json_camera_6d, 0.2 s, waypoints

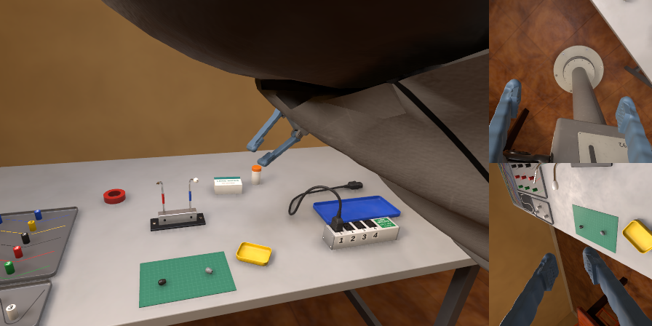R 36 -23 778, -70 69 -19, 53 68 50, 34. L 153 -42 349, -4 91 41, 59 -31 75, 124. Camera 530, 4 -91 -40
{"right": {"position": [0.036, -0.023, 0.778], "rotation": [-0.472, -0.253, 0.845, 0.532, 0.682, 0.501], "gripper": 0.034}, "left": {"position": [0.153, -0.042, 0.349], "rotation": [-0.809, -0.271, 0.522, 0.587, -0.307, 0.749], "gripper": 0.124}}

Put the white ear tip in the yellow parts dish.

{"right": {"position": [-0.020, 0.001, 0.826], "rotation": [-0.446, -0.156, 0.881, 0.426, 0.829, 0.362], "gripper": 0.034}, "left": {"position": [0.153, -0.042, 0.349], "rotation": [-0.809, -0.270, 0.523, 0.587, -0.307, 0.749], "gripper": 0.124}}
